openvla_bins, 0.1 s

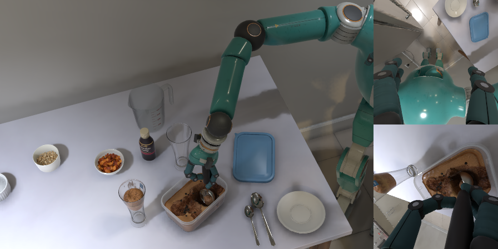R 14 175 1824, -33 75 57, 89 4 46, 15, tips 0 24 116, 12 57 146, -12 57 146. L 559 -146 1601, 7 60 80, -88 -34 33, 126, tips 0 75 145, 12 -74 147, -12 -74 147. Camera 2443, -6 -61 -79

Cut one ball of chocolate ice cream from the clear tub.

126 127 130 127 139 137 0 128 128 128 128 128 128 128 128 128 128 128 128 128 128 128 255 128 128 128 128 128 128 128 128 128
